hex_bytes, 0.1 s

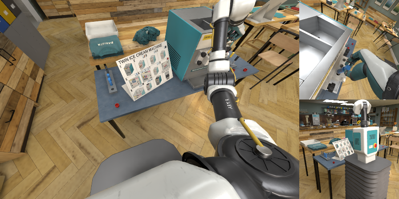R 429 286 603, -8 97 23, 94 -1 35, 12, tips 15 33 125, 24 60 126, 6 60 125, -10 43 56, -22 42 51. Base. Head -20 52. Camera 1363, 2 84 55, 100 -3 0

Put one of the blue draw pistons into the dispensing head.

7F68028367F18017FBFFF800800800800800800800800800800800800800800800800800800800800
